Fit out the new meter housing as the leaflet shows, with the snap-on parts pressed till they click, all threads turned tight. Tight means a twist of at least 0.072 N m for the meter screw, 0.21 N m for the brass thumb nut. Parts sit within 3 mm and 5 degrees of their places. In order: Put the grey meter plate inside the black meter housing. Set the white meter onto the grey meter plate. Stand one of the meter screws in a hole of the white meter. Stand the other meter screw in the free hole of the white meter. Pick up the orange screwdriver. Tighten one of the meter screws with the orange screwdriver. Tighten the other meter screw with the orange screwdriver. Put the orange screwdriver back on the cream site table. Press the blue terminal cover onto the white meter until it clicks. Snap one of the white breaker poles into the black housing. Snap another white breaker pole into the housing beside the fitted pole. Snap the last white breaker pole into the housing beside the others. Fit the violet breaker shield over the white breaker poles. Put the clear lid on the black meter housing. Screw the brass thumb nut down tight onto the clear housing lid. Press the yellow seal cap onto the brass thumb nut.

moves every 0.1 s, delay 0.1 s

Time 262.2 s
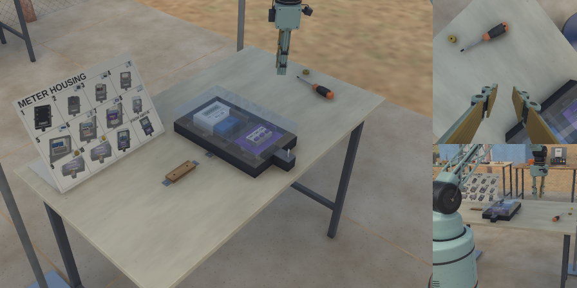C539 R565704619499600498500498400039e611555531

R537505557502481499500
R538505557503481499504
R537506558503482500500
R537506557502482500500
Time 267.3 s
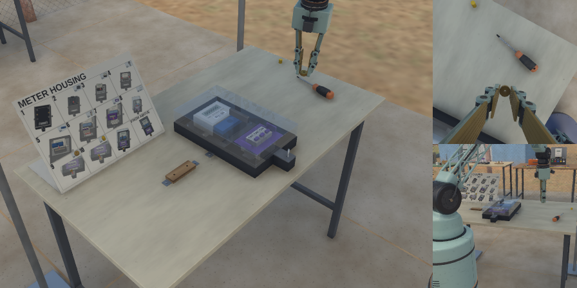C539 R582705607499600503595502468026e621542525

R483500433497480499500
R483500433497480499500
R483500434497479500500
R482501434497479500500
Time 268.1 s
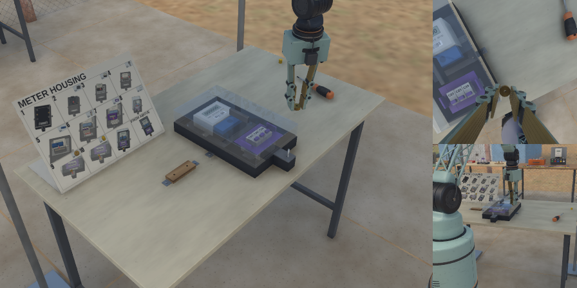C539 R569705554500600503597500525026e612526499

R482501433497480500500
R483502436498480500500
R486511448498483500500
R490520463497488500500
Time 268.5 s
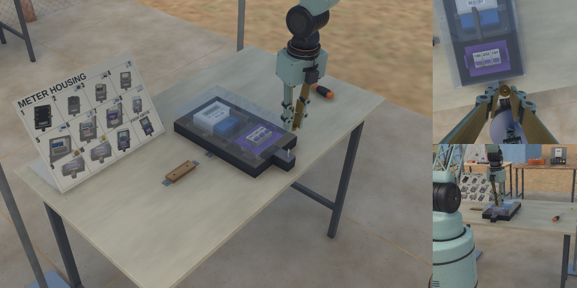C539 R562706527500600503586498551026e606520484

R495526481
R497524493497498501500
R499516500
hold
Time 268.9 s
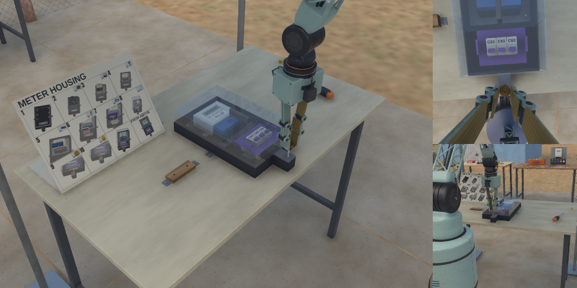C539 R560715520500600500581500558026e599524484

hold
hold
R500502500
R500503500
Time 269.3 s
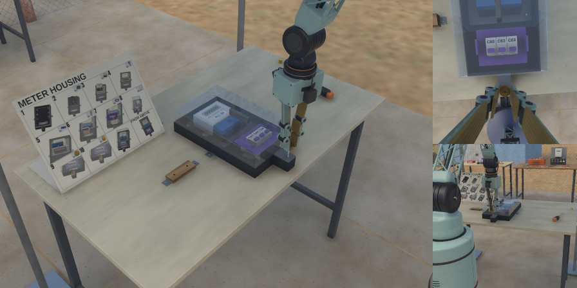C539 R560716520500600500582500558026e598525485

R500504500
R500504500
hold
hold
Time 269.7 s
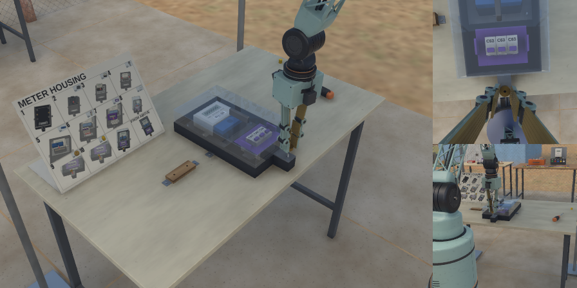C539 R560718520500600500582500558026e597526486

hold
hold
R500505500
R500511500
R499514500
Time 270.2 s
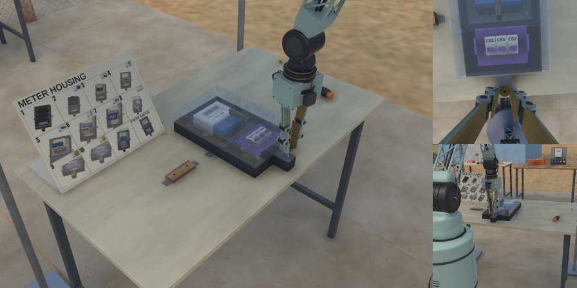C539 R560720520500600500582500558026e596528487

R499512500500502500500
R499507501501511500500
R500503501501521500500
R499499501500531500500
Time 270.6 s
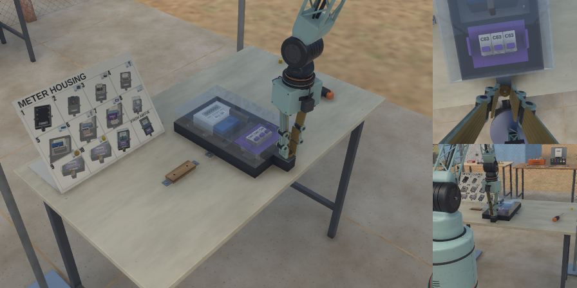C539 R560723520500600500589500545026e594530489

R499499501500538500500
R499499501500541500500
R499499501501541500500
R499499501500541500500
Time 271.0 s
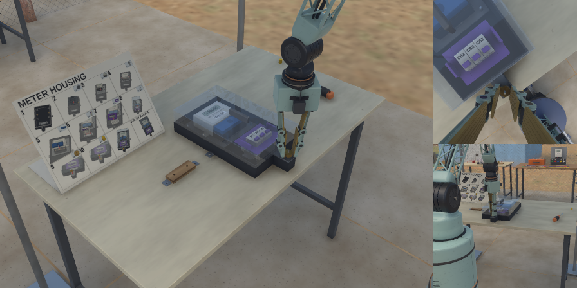C539 R560723520500600500599500489026e594530489

R499499501500542500500
R500499501501542500500
R500499501501541500500
R500499501500541500500
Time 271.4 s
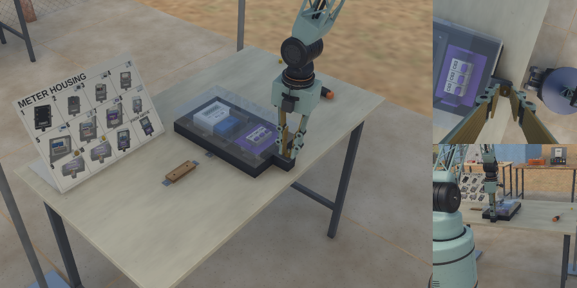C539 R560723520500600500576500435026e593530489

R500499501500541501500
R500499500500541500500
R500499500500541499500
R500499500500541500500
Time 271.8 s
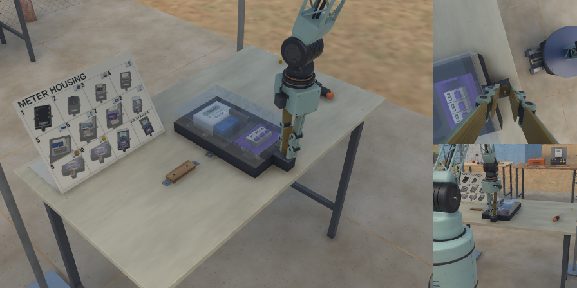C539 R560723520500600500532500405026e594530489

R500499500500541501500
R500499500500542501500
R500499500500542499500
R500499500500541500500
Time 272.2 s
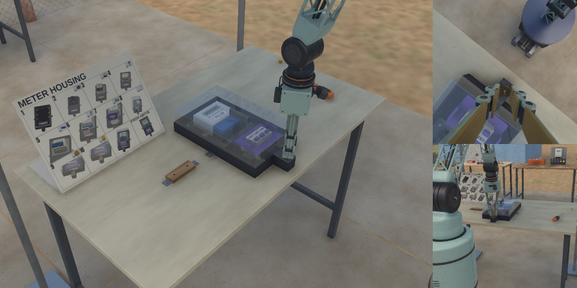C539 R560723520500600500465500406026e594530489

R500499500500541500500
R500499500500541500500
R500499500500541500500
R500499500500541500500
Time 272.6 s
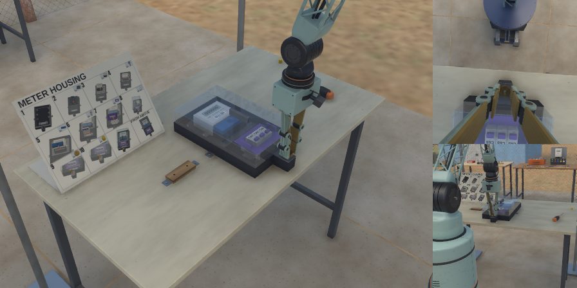C539 R560723520500600500418500443026e594530489

R500499500500541500500
R500499500500541500500
R500499500500541500500
R499499500500540500500
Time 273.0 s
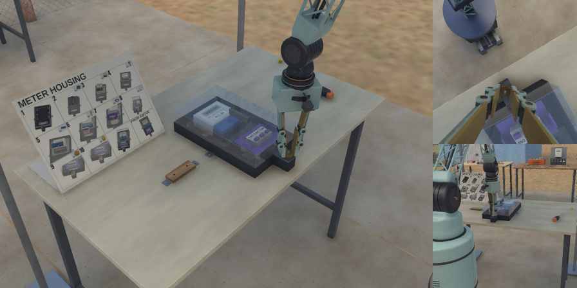C539 R560723520500600501400500499026e594530489

R499499500499540500500
R499499500500541500500
R499499500501541500500
R499499500500541500500
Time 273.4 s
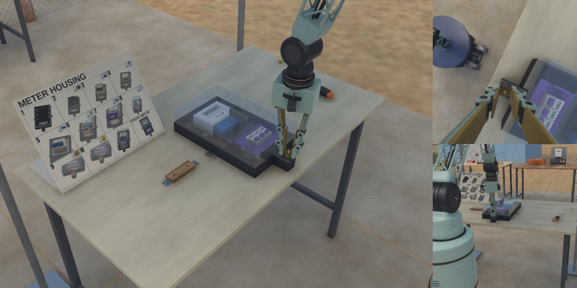C539 R560723520501600500413500549026e594530489

R499499500500541501500
R499499500500541501500
R499499500500541501500
R499499500500541500500
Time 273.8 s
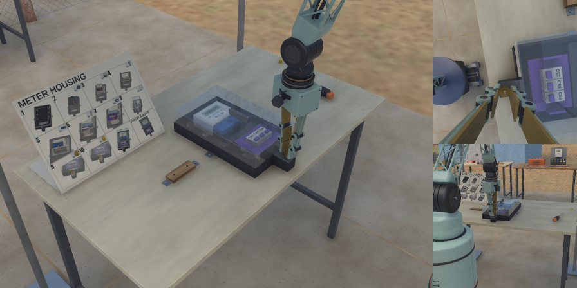C539 R560723520500600500463500593025e594530489

R500499500500541500500
R500499500500541500500
R500499500500541501500
R500499500500537500500
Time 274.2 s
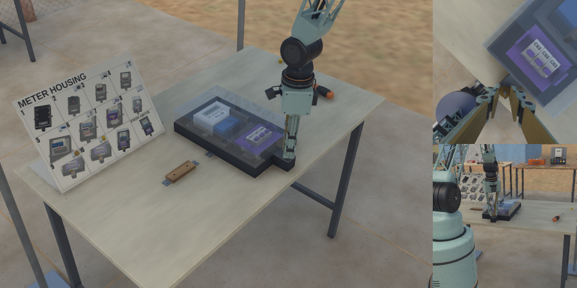C539 R560723520500600500515500599024e593530489

R500499500500532500500
R500499500500521500500
R500499500500509500500
hold
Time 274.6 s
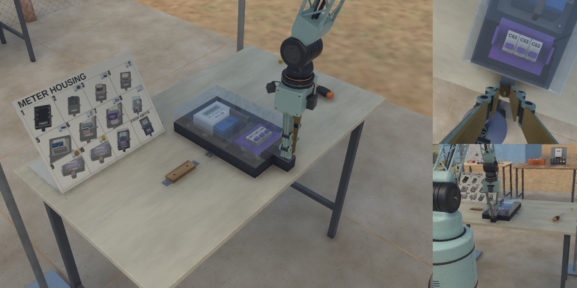C539 R560723520500600500552500585024e594530489

hold
R500499500500500500510
R500499500500500500508
hold
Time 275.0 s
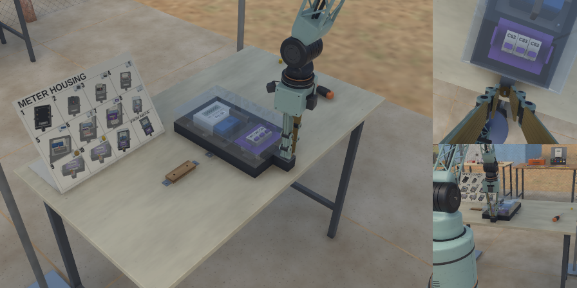C539 R560723520500600500553500585025e594530489

hold
hold
hold
R500500500500497500500
R500500500500488500500
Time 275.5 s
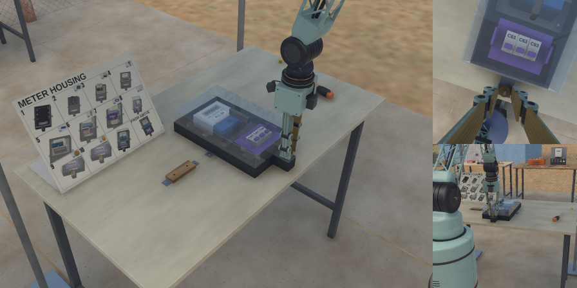C539 R560723520500600500552500585033e594530489

R500499500500477500500
R500499499500468500500
R500499500500462500500
R500499500500459500500
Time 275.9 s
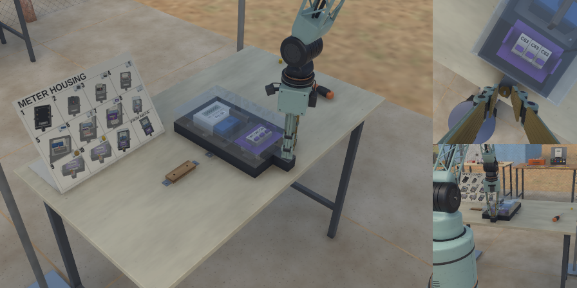C539 R560723520500600500518500598033e594530489

R500499500500459500500
R500499500500459500500
R500500500500459500500
R500500500500459500500
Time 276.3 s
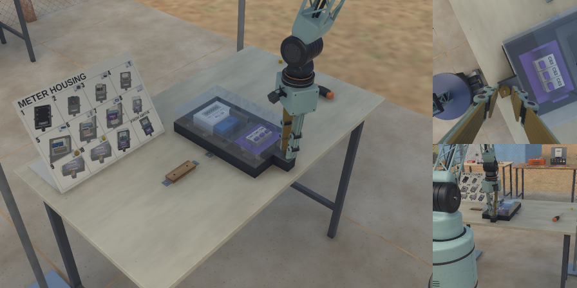C539 R560722520500600500458500591033e594530488

R500500500500459500500
R500500500500459500500
R500500500500459500500
R500500500500459500500
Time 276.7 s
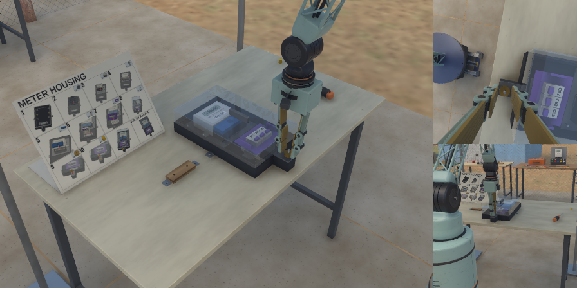C539 R560722520500600500418500558033e594529488

R500500500500459500500
R500500500500459500500
R500500500500459500500
R500500500500459500500
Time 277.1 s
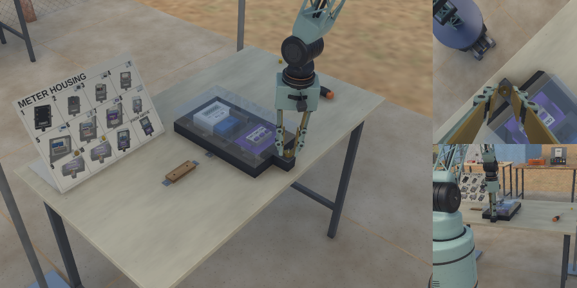C539 R560722520500600500400500501033e594529488

R500500500500459500500
R500500500500459500500
R500500500500459500500
R500500500500459499500
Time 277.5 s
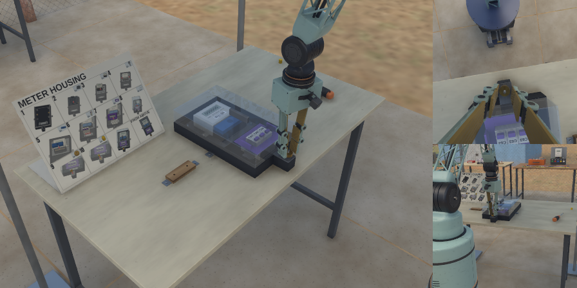C539 R560722520500600500417500444033e594529489

R500500500500459499500
R500500500500459500500
R500500500500459500500
R500500500500460500500
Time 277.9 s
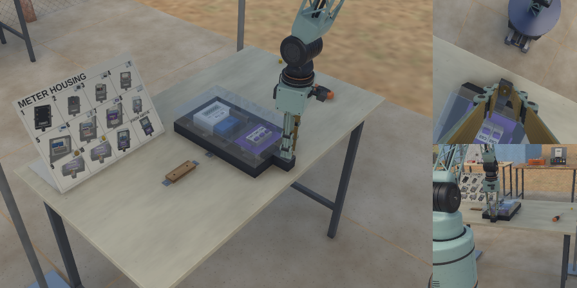C539 R560722520500600500472500404033e594530489

R500500500500459500500
R500500500500459500500
R500500500500459500500
R500500500500459500500
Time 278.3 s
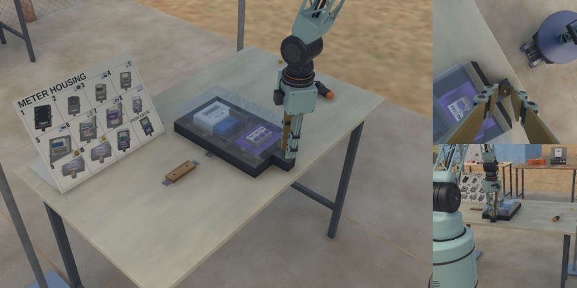C539 R560722520500600500524500403033e594530489

R500500500500459500500
R500500500500459500500
R500500500500459500500
R500500500500459500500
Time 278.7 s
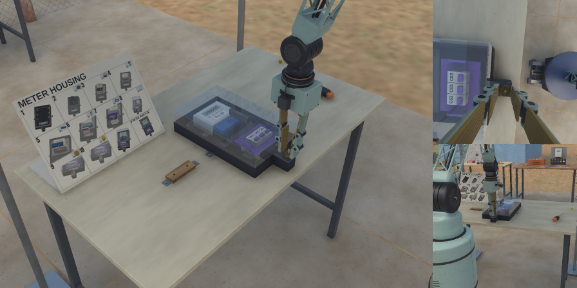C539 R560723520500600500575500434033e594530488

R500500500500459500500
R500501500500459500500
R500501500500459500500
R500501500500460500500
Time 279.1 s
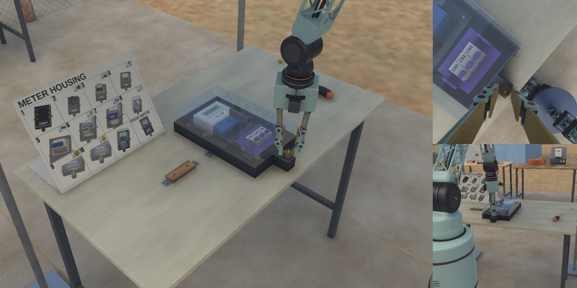C539 R560723520500600500600500496033e594530489

R500501500500460500500
R500501500500463500500
R500501500500469500500
R500500500500480500500
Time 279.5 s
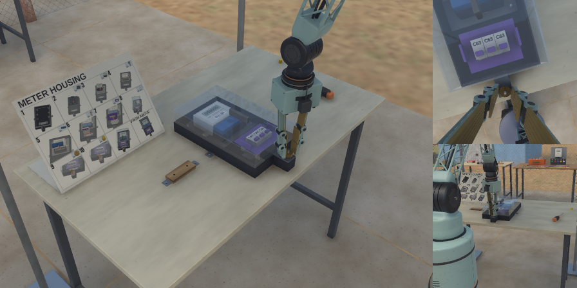C539 R560723520500600500587500549033e594530489

hold
hold
R500500500500500500467
hold
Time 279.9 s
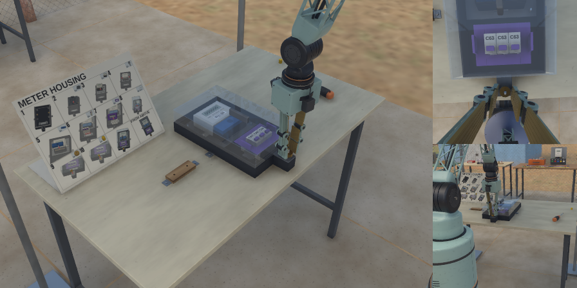C539 R560723520500600500580500560033e594530489

hold
hold
hold
hold
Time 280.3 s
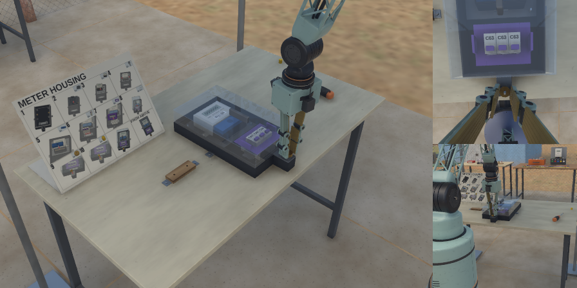C539 R560723520500600500580500560026e594530489

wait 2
R500500500500501500500
R500500500500508500500
R500500500500519500500
R500500500500529500500
